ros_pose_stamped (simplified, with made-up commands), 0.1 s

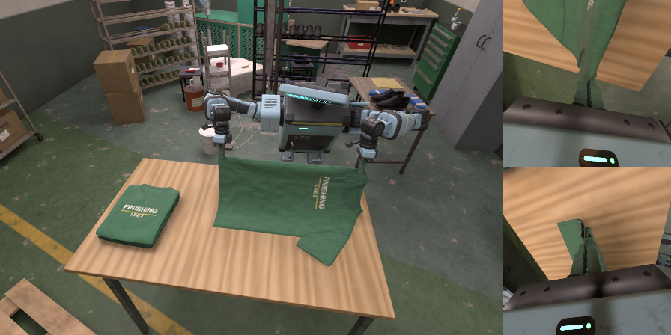R 465 -471 265, 21 -2 -98, -97 9 -21, 4. L 520 160 259, 20 -2 -98, -98 9 -20, 4. Base. Camera 1445 -286 1045, -76 -4 -65, -5 100 1
right_pose: {position: {x: 0.4645, y: -0.4713, z: 0.2648}, orientation: {x: -0.670, y: 0.734, z: -0.079, w: 0.072}}
right_gripper: {position: 0.0039}
left_pose: {position: {x: 0.5203, y: 0.1600, z: 0.2591}, orientation: {x: -0.672, y: 0.734, z: -0.073, w: 0.067}}
left_gripper: {position: 0.0036}
base: {forward: 0.0000, left: 0.0000, turn_left: 0.000}

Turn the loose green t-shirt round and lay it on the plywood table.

right_pose: {position: {x: 0.4653, y: -0.4709, z: 0.2800}, orientation: {x: -0.671, y: 0.732, z: -0.087, w: 0.079}}
right_gripper: {position: 0.0023}
left_pose: {position: {x: 0.5210, y: 0.1608, z: 0.2735}, orientation: {x: -0.672, y: 0.732, z: -0.080, w: 0.079}}
left_gripper: {position: 0.0023}
